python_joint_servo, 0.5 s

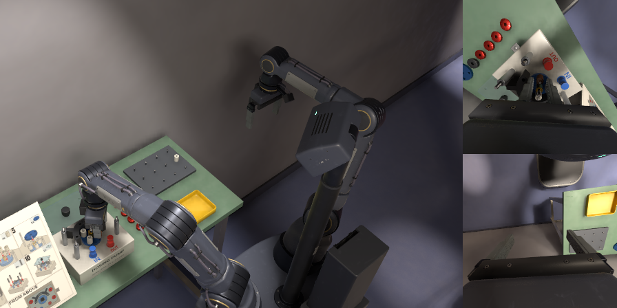R joints -27 6 -15 84 -18 95 11, 396 -243 256, 0 0 -100, 0 100 0, 110. L joints 26 14 18 94 -25 72 45, 430 356 108, 0 0 -100, -73 68 0, 26. Torso joints 433. Base. Camera -464 889 1479, 46 -54 -71, -67 -73 12
right.servo_j([-0.470, 0.098, -0.262, 1.465, -0.319, 1.653, 0.195])
right.gripper.move(0.110)
left.servo_j([0.462, 0.239, 0.308, 1.633, -0.438, 1.249, 0.792])
left.gripper.move(0.026)
torso.move(0.433)
base.move(0.000, 0.000, 0.000)

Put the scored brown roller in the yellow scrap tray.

left.servo_j([0.468, 0.256, 0.298, 1.662, -0.447, 1.202, 0.797])
